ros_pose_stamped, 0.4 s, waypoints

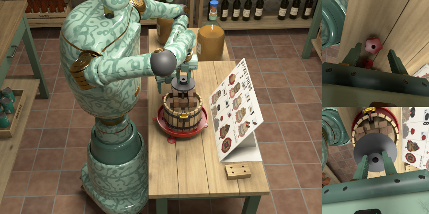R 358 34 296, 0 0 -100, 95 32 0, 33. L 236 192 71, 1 0 -100, 86 51 1, 64. Base. Camera 650 -1197 1366, -22 68 -70, 96 30 -1
right_pose: {position: {x: 0.3584, y: 0.0335, z: 0.2961}, orientation: {x: 0.584, y: 0.811, z: 0.000, w: 0.001}}
right_gripper: {position: 0.0327}
left_pose: {position: {x: 0.2358, y: 0.1923, z: 0.0705}, orientation: {x: 0.494, y: 0.869, z: 0.004, w: 0.003}}
left_gripper: {position: 0.0637}
base: {forward: 0.0000, left: 0.0000, turn_left: 0.000}

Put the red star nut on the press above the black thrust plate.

right_pose: {position: {x: 0.3591, y: 0.0357, z: 0.2927}, orientation: {x: 0.584, y: 0.812, z: 0.001, w: 0.001}}
right_gripper: {position: 0.0228}
left_pose: {position: {x: 0.2381, y: 0.1856, z: 0.0532}, orientation: {x: 0.499, y: 0.867, z: 0.005, w: 0.000}}
base: {forward: 0.0001, left: 0.0002, turn_left: 0.000}
